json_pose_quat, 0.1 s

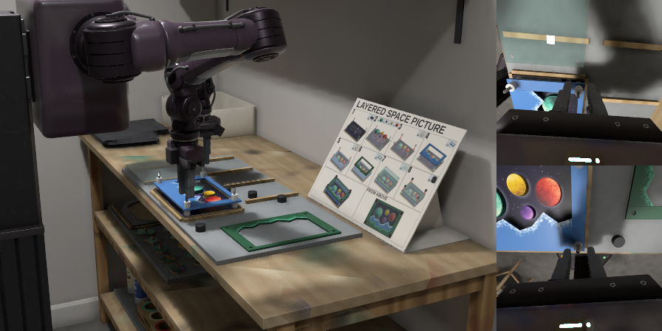R 301 51 85, 0 0 -100, 11 -99 0, 26. L 429 289 85, 0 0 -100, 100 0 0, 26. Base. Camera -222 -1423 609, 41 87 -28, 91 -42 0
{"right": {"position": [0.301, 0.051, 0.085], "rotation": [0.002, -0.999, -0.054, -0.002], "gripper": 0.026}, "left": {"position": [0.429, 0.289, 0.085], "rotation": [0.001, 0.709, 0.706, -0.002], "gripper": 0.026}, "base": [0.000, 0.000, 0.000]}

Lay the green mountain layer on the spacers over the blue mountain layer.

{"right": {"position": [0.305, 0.037, 0.096], "rotation": [0.001, -0.999, 0.038, -0.002], "gripper": 0.033}, "left": {"position": [0.428, 0.325, 0.095], "rotation": [0.000, 0.708, 0.706, -0.003]}}
